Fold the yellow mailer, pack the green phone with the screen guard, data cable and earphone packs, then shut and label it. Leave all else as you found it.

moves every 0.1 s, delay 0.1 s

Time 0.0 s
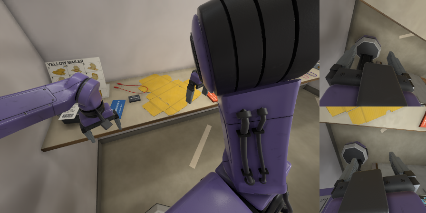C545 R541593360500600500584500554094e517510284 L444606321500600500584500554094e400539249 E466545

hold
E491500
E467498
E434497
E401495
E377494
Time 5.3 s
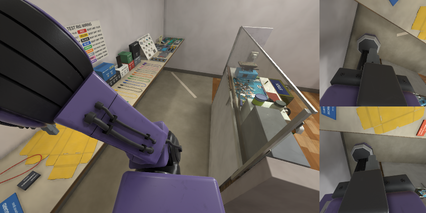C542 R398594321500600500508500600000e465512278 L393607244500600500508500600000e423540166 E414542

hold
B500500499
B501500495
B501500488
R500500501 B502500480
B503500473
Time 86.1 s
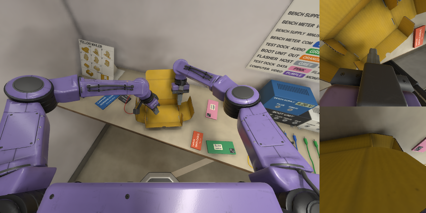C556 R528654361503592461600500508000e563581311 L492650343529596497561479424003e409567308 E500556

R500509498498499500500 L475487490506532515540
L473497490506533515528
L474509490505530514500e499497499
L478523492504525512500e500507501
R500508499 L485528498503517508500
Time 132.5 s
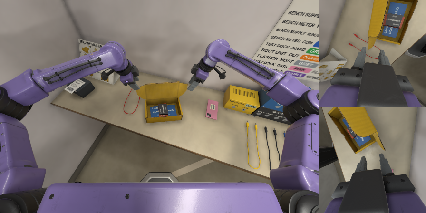C556 R540621369471596500516505599040e598573299 L466617366524595518510516402040e393569299 E500556

R498502522502479502500 L492516513483503494500
L497507506
R501499501501498500500 L499500500
hold
hold
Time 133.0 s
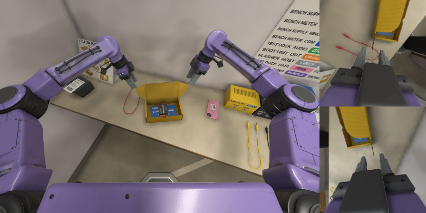C556 R539621376469595494492503600040e591573302 L464621370531595498507496400040e398571302 E500556

hold
hold
R500501500 L500501501
R500501499 L500500500
hold
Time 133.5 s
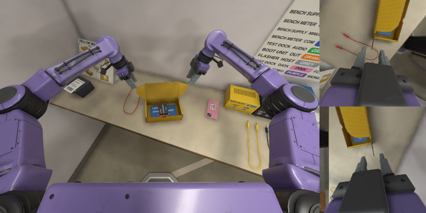C556 R539621376470595494492503600040e591573303 L463621370531595499508496400040e398571302 E500556

hold
R499500501
hold
hold
R496510500498500500500 L502511500498499500500
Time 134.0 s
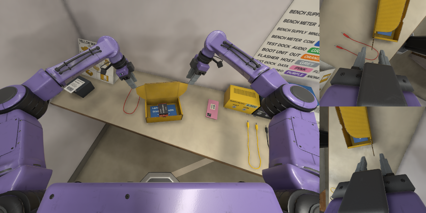C556 R539621376470595494492503600040e590573303 L463621370531595499508496400040e398571302 E500556

R492520501497500500500 L504521501497499500500
R490525501496499500500 L505526502497499500500
R491522502 L505522502
R493517500 L505517500
R495513498 L505513499
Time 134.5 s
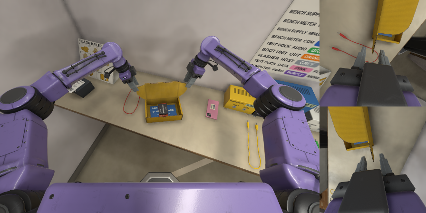C556 R536629376470595490491508599040e586576304 L465629370531595496509493401040e400574303 E500556

R498507498 L503507499500500500500
R499503499500500500460 L501503499500500500460
hold
hold
hold
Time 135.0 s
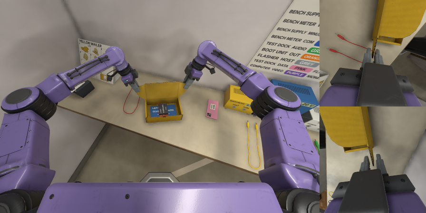C556 R535633376470595490491508599007e585577305 L466633370531595496509493401002e401575304 E500556

R500500499501502499500 L500500500500498500500
R500500496501512499500e514503493 L501500496500489500500
R500500492502522498500 L502499492501478501500e485494492
R500500489502528498500 L503499489501471502500e483493490
R499500487502530498500 L504499489501469502500e485492491
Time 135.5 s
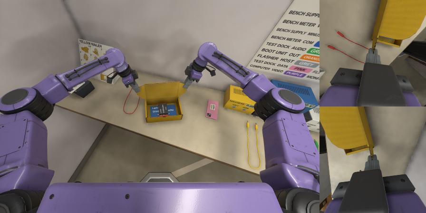C556 R535633375470595495505506600002e590578303 L466633369530595500521493403002e399574303 E500556

R497500488501531498500 L505500490501469501500e489490493
R496500489501531498500 L505500490501469501500e492491495
R495500489501530499500 L506500490501470501500
R494500489502530499500 L507500490501470501500
R494501489502530499500 L508501490502470501500
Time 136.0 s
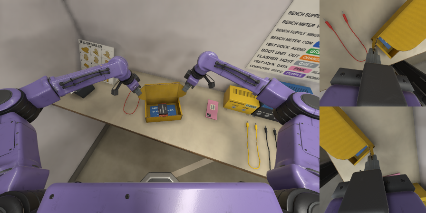C556 R533634369474596515556502583002e601575296 L469634364523596519569498428002e393570299 E500556

R493501489503530500500e506491496 L509501490502469501500
R493501489503530500500e502494499 L510501491503469500500
R492501490503530500500e500494500 L510501492503470500500
R491501492503530501500e496493503 L511501494503470500500
R490502493504530502500e493492505 L511502494504470499500
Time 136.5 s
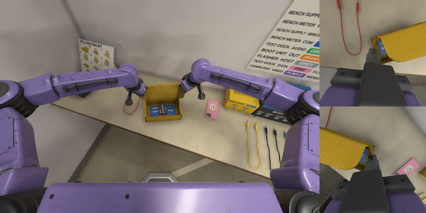C556 R530633365484594529586499551002e602571295 L473634360511594531594501465002e396564301 E500556

R490504491507529503500e493495505 L511503493507471498500
R491505489511527504500e496498503 L511505491511473498500e517495508
R493508487515524505500e499504501 L510507489515476498500
R495510486518519506500 L508510487518481498500
R498514485522511505500 L505513485522488500500
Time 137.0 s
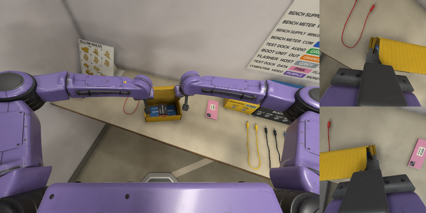C556 R526635361497588547600500507002e600570297 L478636357495588547599500511002e405561305 E500556

R500518484526505504500 L503517484526495502500e517510508
R501521484529501504500 L502520484529498503500e521519510
R502521485528500504500 L502520486528500503500e522525510
R501515490518500503500 L502513491519500502500e517519507
Le509510503
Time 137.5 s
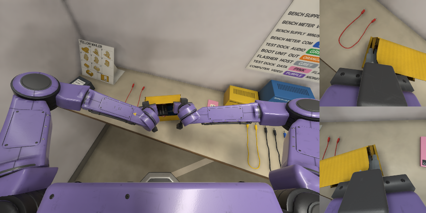C556 R525643354497557582600507499002e604582293 L479644349489558581598493518002e415568310 E500556

hold
R500500496499500500522 L500500500
R504490481498500500500
R512477467496500499500
R528473473488500498500 L500500500
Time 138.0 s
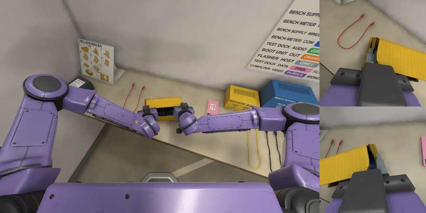C556 R526643350497555584600508499024e605582292 L480644349489555583598492518002e416568309 E500556

R540475488480499498500
R530471499473495500500
R509465500469491503500
R486464499468490504500
R470468498469491502500
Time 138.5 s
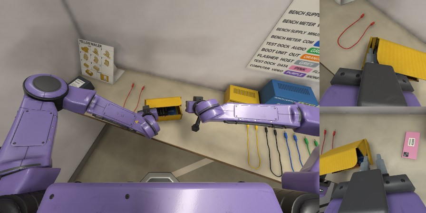C556 R537629344493578563600507502024e617568280 L479644349489555583598493518002e415568310 E500556

R454481498473493497500e459476542
R443494498477496493500e440479552
R438507497482498490500e430485551
R442513497486499490500e430491541
R454518497491499494500
